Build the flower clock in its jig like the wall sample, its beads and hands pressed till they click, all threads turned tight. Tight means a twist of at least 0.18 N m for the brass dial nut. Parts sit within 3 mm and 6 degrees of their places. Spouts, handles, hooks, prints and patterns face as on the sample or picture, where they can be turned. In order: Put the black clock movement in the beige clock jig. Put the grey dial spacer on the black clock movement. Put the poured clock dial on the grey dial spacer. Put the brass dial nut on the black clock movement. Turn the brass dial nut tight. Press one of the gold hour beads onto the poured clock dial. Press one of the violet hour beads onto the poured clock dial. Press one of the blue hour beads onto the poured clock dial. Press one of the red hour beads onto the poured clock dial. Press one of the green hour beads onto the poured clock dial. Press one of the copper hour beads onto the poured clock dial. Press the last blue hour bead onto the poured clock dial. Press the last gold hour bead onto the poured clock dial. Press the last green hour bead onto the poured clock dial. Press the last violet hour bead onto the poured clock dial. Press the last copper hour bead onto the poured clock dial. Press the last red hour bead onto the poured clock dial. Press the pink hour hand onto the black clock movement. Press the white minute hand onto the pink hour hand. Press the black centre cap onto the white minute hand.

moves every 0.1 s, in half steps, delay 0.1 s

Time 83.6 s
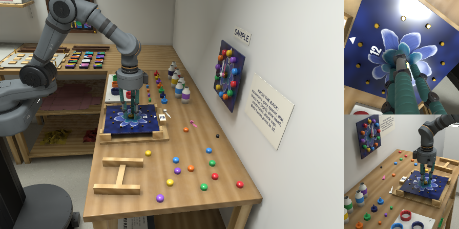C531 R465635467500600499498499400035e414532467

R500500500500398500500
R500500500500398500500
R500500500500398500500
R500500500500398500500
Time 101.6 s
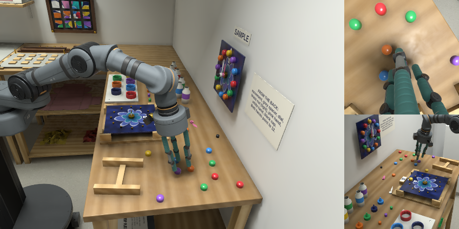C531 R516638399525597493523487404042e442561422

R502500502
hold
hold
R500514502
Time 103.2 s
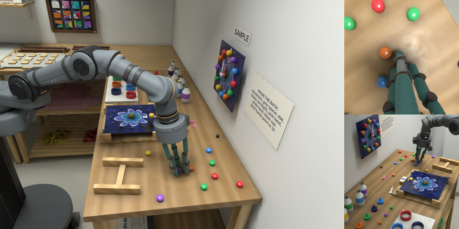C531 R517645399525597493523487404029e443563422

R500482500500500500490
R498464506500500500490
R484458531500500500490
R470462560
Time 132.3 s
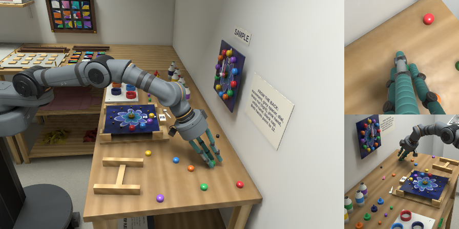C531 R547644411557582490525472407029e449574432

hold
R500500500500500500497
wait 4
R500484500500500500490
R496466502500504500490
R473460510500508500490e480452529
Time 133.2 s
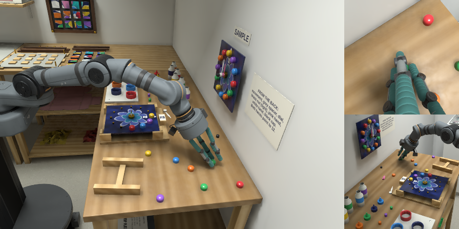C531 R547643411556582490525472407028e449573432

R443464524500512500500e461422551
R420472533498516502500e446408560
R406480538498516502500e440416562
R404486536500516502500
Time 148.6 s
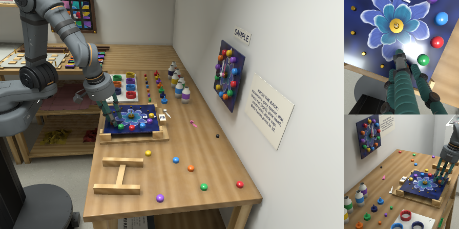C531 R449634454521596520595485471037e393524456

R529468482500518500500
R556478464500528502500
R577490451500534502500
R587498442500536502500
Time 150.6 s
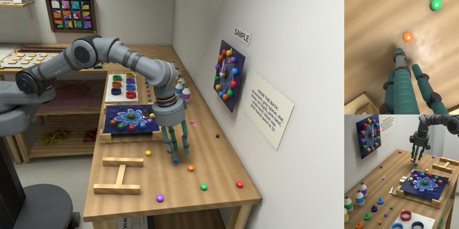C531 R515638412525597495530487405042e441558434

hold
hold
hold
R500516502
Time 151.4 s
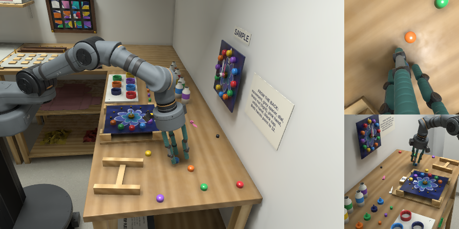C531 R515643413525597495530487405042e442559434

R500508500
hold
hold
hold
R500500500500500500484
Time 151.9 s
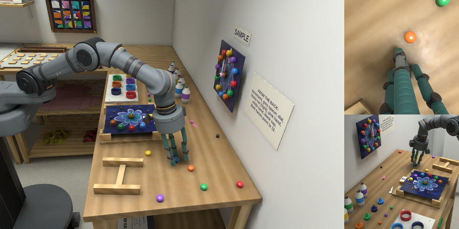C531 R515645413525597495530487405042e442560434

hold
hold
hold
hold
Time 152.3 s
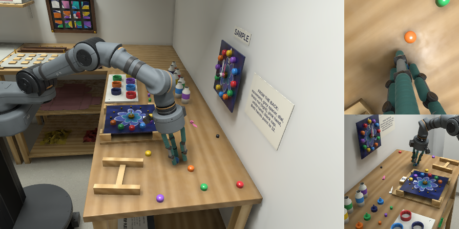C531 R515645413525597495530487405029e442560434

hold
hold
R500500500500500500496
hold
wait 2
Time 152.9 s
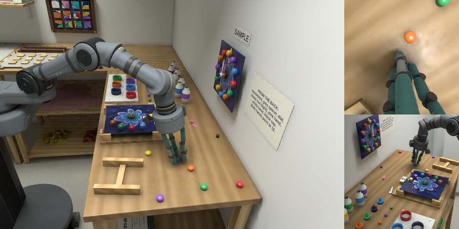C531 R515645413525597495530487405029e442560434

hold
R500482500500500500490
R496466504
R473458520
R448460535
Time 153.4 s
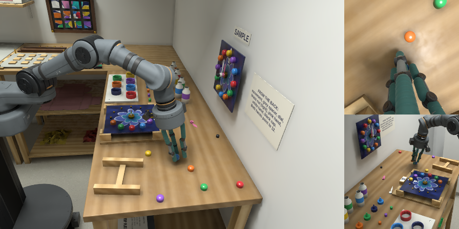C531 R514640413526597495530487405028e441558434

R431462550
R421468557
R418472559
R418472559
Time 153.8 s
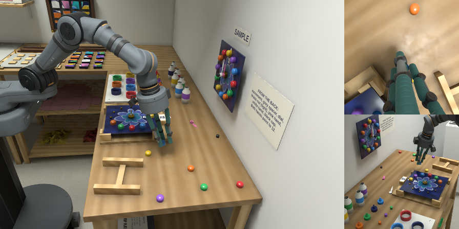C531 R499633424527596495530487405028e429544444

R416476559e431456556
R416482559
R416488561
R416494561
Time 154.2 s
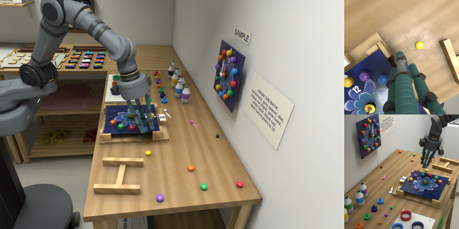C531 R481628437527596495530487406028e413533455

R416498561
R416500561
R414500562
R416500561
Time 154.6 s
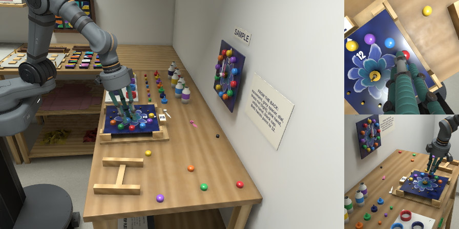C531 R463627450526596495530487405028e397527466

R421500557
R431502550
R454508533
R477514517
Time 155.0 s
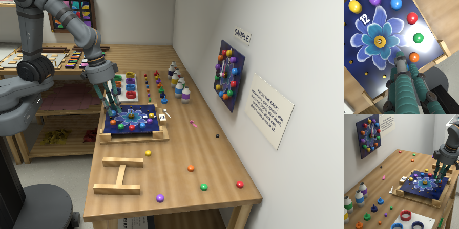C531 R447627461526596495530487406028e381523474

R492512506
R496506502
hold
R500500500
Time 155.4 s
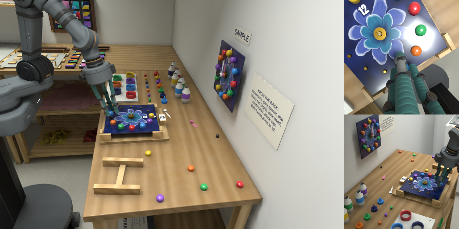C531 R445630463525597495530487405028e380523475

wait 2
R500510500
R500520500
R500522500
R500516500
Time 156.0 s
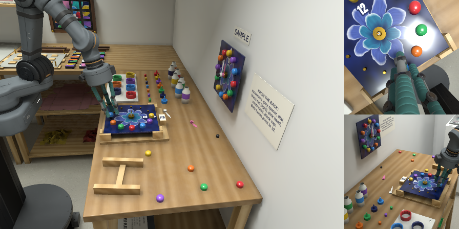C531 R445632463525597495530487405028e381524475

R500508500
hold
hold
R500506500
R500512500
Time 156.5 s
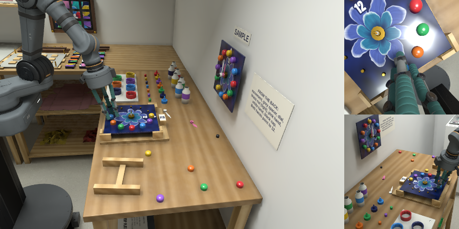C531 R445634463525597495530487405028e383524475

R500518500
R500522500
R500526500
R500526500
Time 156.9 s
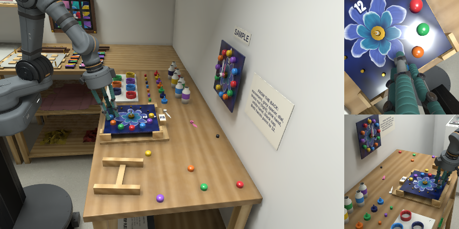C531 R445634463526596495530487406028e383524475

R500528500
hold
hold
hold
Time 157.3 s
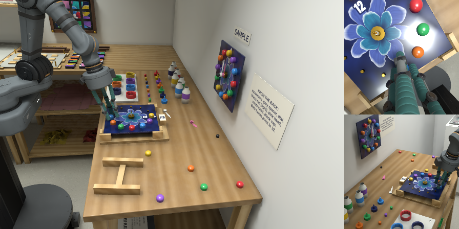C531 R445635463526596495530487405028e383524475

R500518500
R500510500
R500502500
R500494500
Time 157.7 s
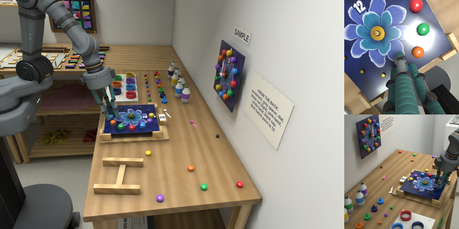C531 R445635463526596495530487405028e383524475

hold
hold
R500496500
hold
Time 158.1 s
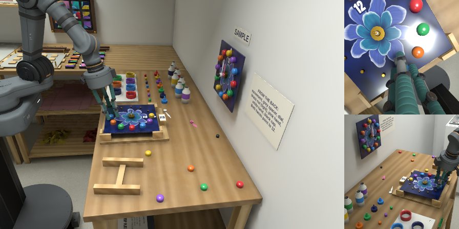C531 R445634463525597495530487405028e383524475

hold
R500502500
R500506500500500500510
R500504500500500500509
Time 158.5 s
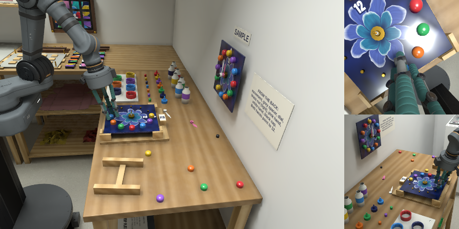C531 R445634463525597495530487405028e383524475

hold
hold
R498498500
R498484500
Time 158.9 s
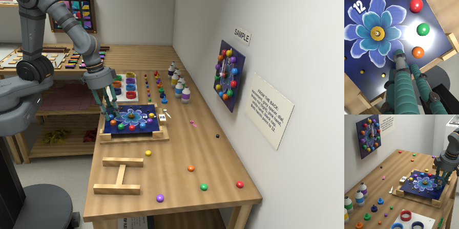C531 R445635463525597495530487405037e383524475

R504470496500500502500
R523468477500500506500
R543476455503500510500
R560490438503500512500
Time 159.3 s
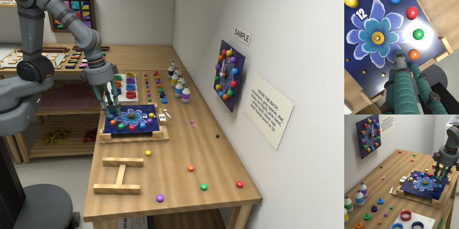C531 R448629460523597495530488405037e383524474

R570498430503500512500
R570502428503498510500
R570502428503498510500
R569502426503500510500
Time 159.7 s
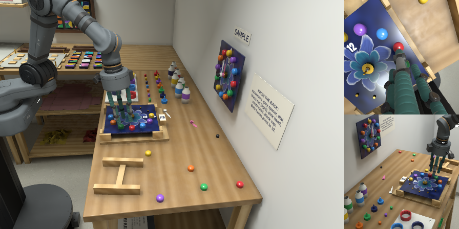C531 R462628445513599497532493405037e400527463

R571504425503500510500
R570514428502498508500
R568526432502498508500
R560534438502500508500
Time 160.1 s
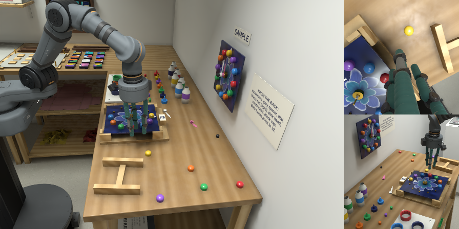C531 R477630429504600499533498406037e419536449

R551538449502500506500
R532534468500500502500
R515526487
R506514498
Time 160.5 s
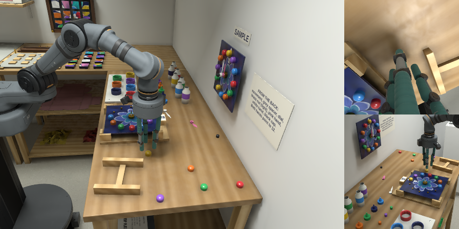C531 R486638420499600500533501406037e433547438

R502506500
hold
hold
hold
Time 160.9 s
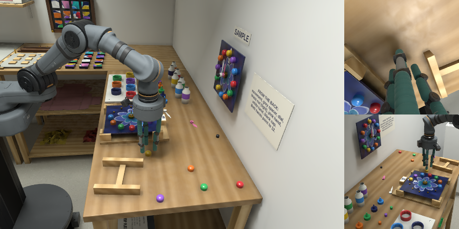C531 R487639420500600500533500405037e434548438

R502514502
R502530502
R500534502
R500526500
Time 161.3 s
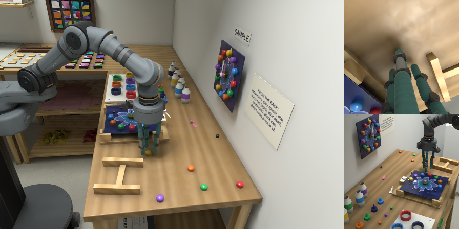C531 R487643420500600500533500406037e434549438

R500514500
R500506500
hold
hold
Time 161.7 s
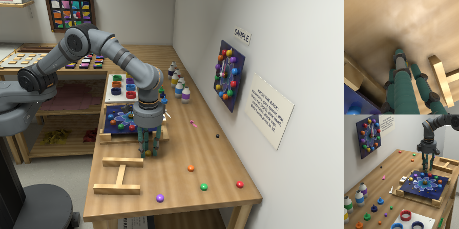C531 R487646420500600500533500405037e435551438

R500500500500500500484
hold
hold
hold
hold
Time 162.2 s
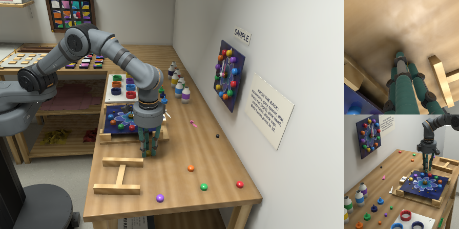C531 R487646420500600500533500405026e435551438

hold
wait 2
R500484500500500500490
R498464502500500500490
R489444515500500500490
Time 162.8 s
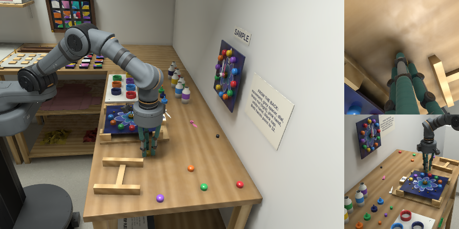C531 R487645420500600500533500406023e435550438

R478434529
R461442551e457460545
R448454567
R439466580
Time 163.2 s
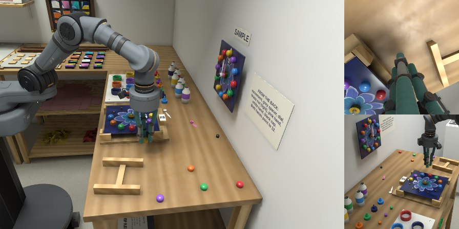C531 R482632426501600500533500406022e428542444

R437472580
R437478580
R437480582
R435484582
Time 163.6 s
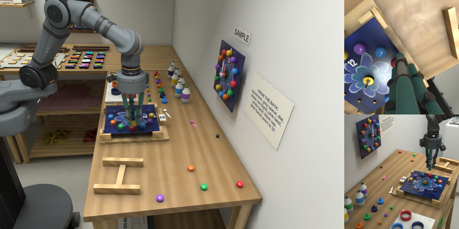C531 R469626443501600500533499406022e414533456

R435490582
R435498582
R437508582
R442520574
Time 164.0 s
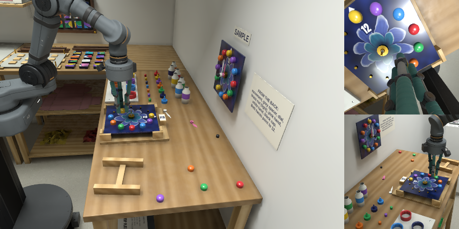C531 R455624460501600500533499406022e401528467

R450528563
R468528540
R485522519
R494514506
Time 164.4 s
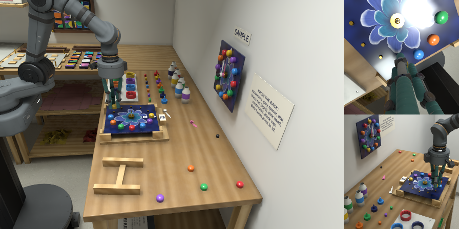C531 R445628473500600500533499406022e393526475

R498508502
hold
hold
hold
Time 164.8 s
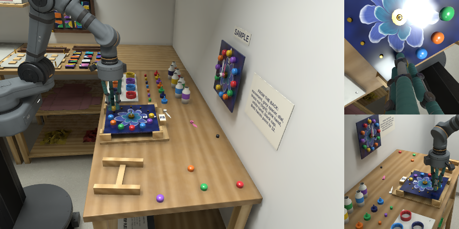C531 R444631474500600500533500406022e394526475

R502508500
R502516500
R502516500
R500512498
hold
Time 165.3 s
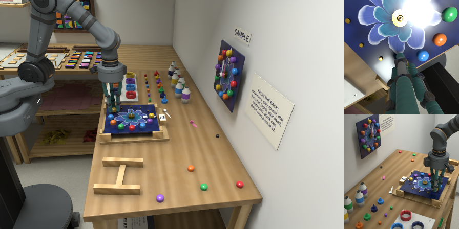C531 R444633474500600500533500406022e395527475

hold
hold
R500508500
R500514500
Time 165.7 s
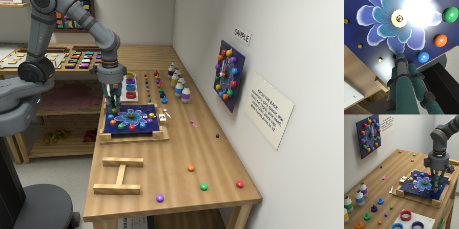C531 R444634474500600500533500406022e395527475

R500516500
R500518500
R500522500
R500526500
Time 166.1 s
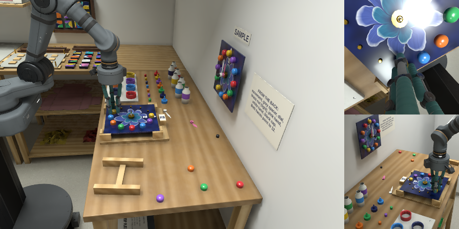C531 R444635474501600500533500406022e396527475

hold
hold
hold
R500516500
R500510500
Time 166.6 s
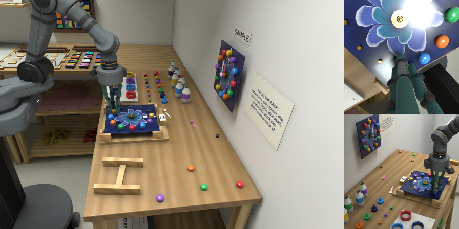C531 R444636474501600500533499406022e396527475

R500502500
R500494500
hold
hold
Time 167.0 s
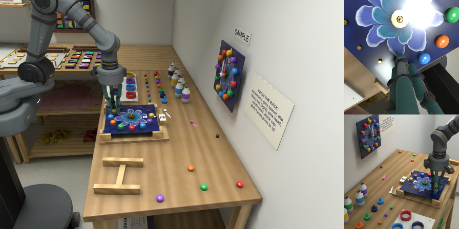C531 R444635474501600500533500406022e396527475

hold
R498502500
R498504500500500500510
R500504500500500500509
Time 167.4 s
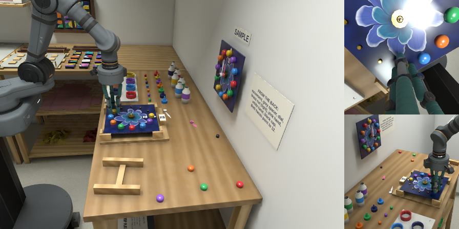C531 R444635474501600500533500406022e396527475

R500502500
hold
R500496500
R500482500
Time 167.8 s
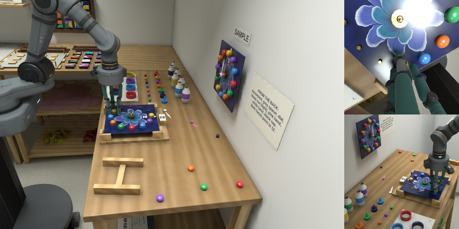C531 R444636474500600500533500406031e396527475

R504466496500500498511
R519452483498502494500
R536448464497504490500
R555458444497504488500
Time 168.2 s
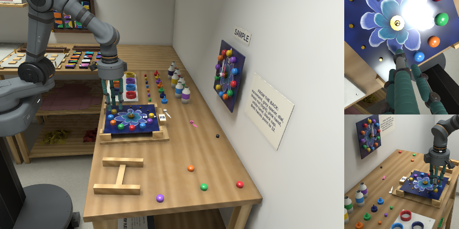C531 R446629473503600499532498405038e393526474

R566472432497502488500
R571488425495502488500
R573498425495502488500
R573506425497504486500
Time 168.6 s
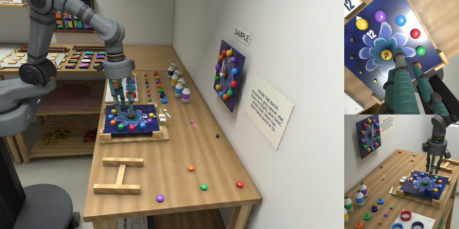C531 R461622457512599496530493405042e397526468

R573510425497504486500
R573512423495502486500e546522467
R573514425495502486500e546524467
R573514425497504486500
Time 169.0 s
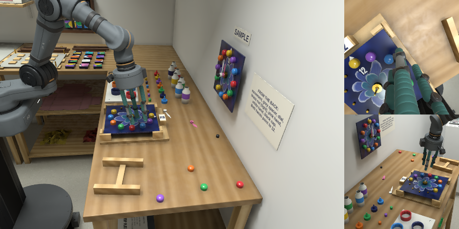C531 R475624443519598494527489404042e408530460

R573514423497504484500
R575514423497502484500
R574514427495502486500
R574514427495504486500
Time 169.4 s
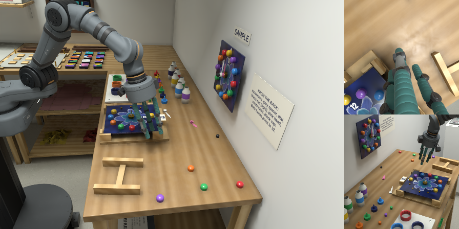C531 R493627425529595491523484404042e418536451

R573514425497504484500
R573512425497502484500
R573514425495502486500
R574514427495504486500
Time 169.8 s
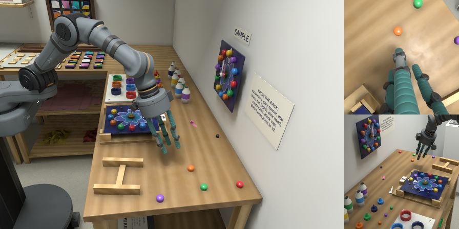C531 R509630409537592488520480404042e428544440

R576514427497504484500
R574514427497502484500
R574514427497502486500
R570512432497502486500
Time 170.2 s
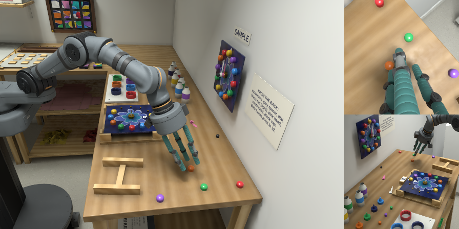C531 R522633395544589485516476404042e437555429

R562512440497502486500
R542512459497502490500
R523514481498500494500
R512510495
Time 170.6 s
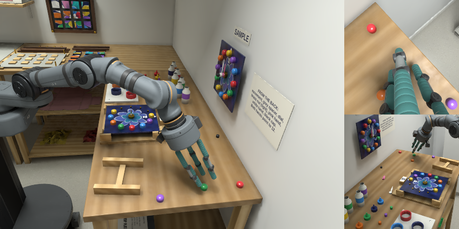C531 R535636382550585483512473404042e444569419

R508506500
hold
hold
hold
